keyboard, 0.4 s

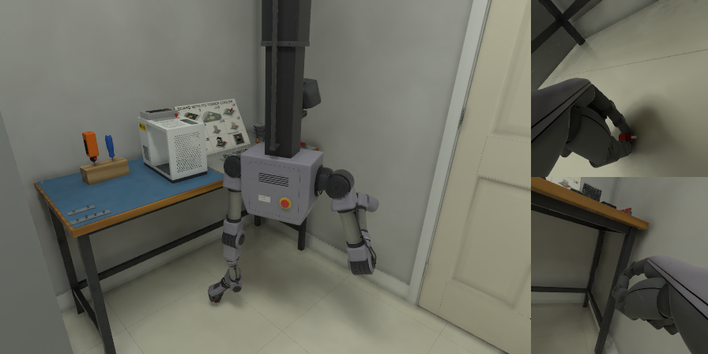R 373 801 1533, -49 79 37, -10 -47 88, 0, tips 33 78 95, 26 110 121, 5 40 64, -11 38 58, -27 36 55. L -267 1337 1422, -4 100 2, 100 4 1, 2, tips 13 -33 124, 21 -55 125, 5 -44 65, -12 -41 57, -27 -39 52. Base. Camera 1353, 0 38 92, 100 -1 0

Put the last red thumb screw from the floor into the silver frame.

L> d1 r13 x2 middle 0 -1 -1 ring 0 -1 -1 little 0 -1 -1
